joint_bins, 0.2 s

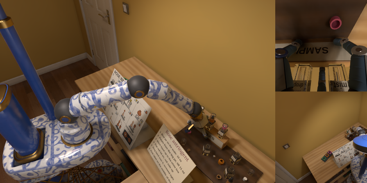R joints 13 65 2 66 24 27 -109, 749 -84 51, 44 13 -89, 16 96 22, 85, tips 0 -65 147, 50 14 144, -27 21 148. Torso joints 571. Base. Camera 217 -645 978, 19 71 -68, 96 -29 -4

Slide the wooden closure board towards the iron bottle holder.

128 128 128 128 128 128 128 126 128 128 128 127 129 128 128 128 128 128 128 128 128
